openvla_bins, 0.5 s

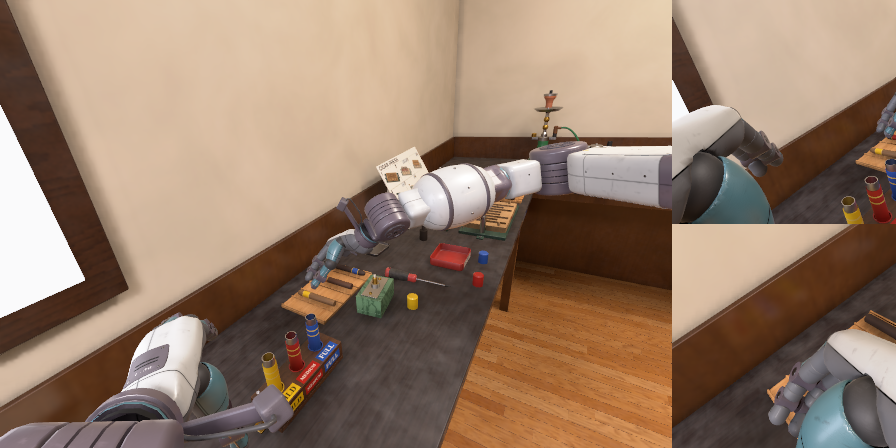R -52 141 815, -59 81 -4, -17 -8 98, 24, tips 21 36 153, 34 81 155, 9 80 154. L -149 200 402, 10 62 78, 52 63 -57, 119, tips 22 14 152, 30 -130 154, 6 -130 154. Base. Camera 592, -10 -91 -40

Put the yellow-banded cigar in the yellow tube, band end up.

118 122 158 139 191 89 53 128 128 128 128 128 128 128 128 128 128 128 128 128 128 128 255 128 128 128 128 128 128 128 128 128 128 128 128
